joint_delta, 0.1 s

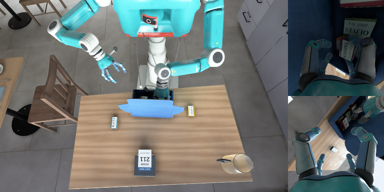R joints 38 65 -32 131 74 -70 53, 411 -196 188, 32 48 -82, 91 8 41, 96, tips 0 -55 123, 54 0 123, 0 54 123, -55 0 123. L joints 51 18 -55 93 18 -89 112, 530 56 60, 56 2 -83, -58 -71 -41, 54, tips 0 45 123, 23 0 120, 0 -22 119, -45 0 123. Torso joints 392. Base. Camera 860 60 918, -41 -12 -90, -9 99 -9

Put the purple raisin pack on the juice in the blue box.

R500499500498500500499501i500500500m500501500r500500500 L499501500500501502499503t500502500i502500500m500498500r500500500
